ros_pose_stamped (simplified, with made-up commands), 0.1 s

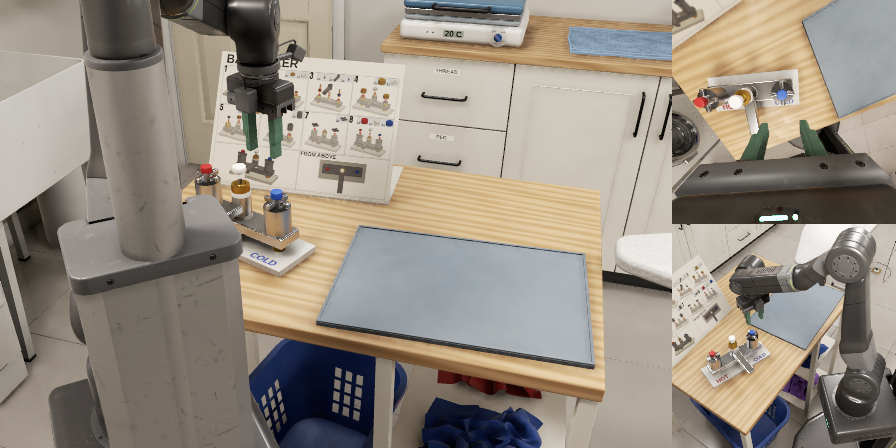R 396 -287 239, 1 0 -100, -88 -47 -1, 44. Base. Camera -660 67 737, 78 -36 -51, -42 -91 0
pose: {position: {x: 0.3962, y: -0.2866, z: 0.2391}, orientation: {x: -0.859, y: 0.512, z: -0.004, w: 0.001}}
gripper: {position: 0.0436}
base: {forward: 0.0000, left: 0.0000, turn_left: 0.000}

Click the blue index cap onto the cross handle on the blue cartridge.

pose: {position: {x: 0.3905, y: -0.2749, z: 0.2636}, orientation: {x: -0.859, y: 0.512, z: -0.002, w: 0.001}}
base: {forward: -0.0001, left: 0.0002, turn_left: 0.000}
